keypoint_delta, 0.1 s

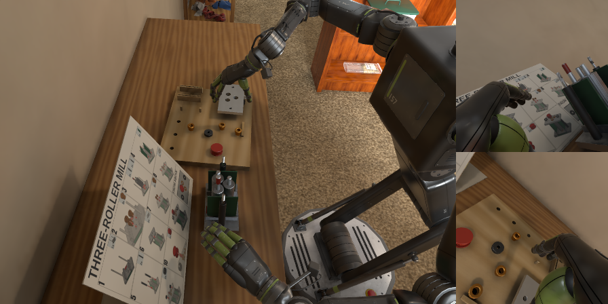R 48 699 862, 0 100 3, -100 0 -1, 96, tips 15 -12 123, 21 102 125, 4 106 125, -12 107 121, -28 104 102. L 30 732 359, -54 60 59, 48 80 -36, 96, tips 15 12 123, 21 -106 124, 4 -106 125, -13 -107 122, -28 -104 102. Base. Camera 839, 4 74 67, 100 -5 0

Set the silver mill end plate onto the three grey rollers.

R503509551500500494500499503t500500500i500504499m500500500r500500500l500500500 L500500500t500500500i500500500m500500500 B500500500
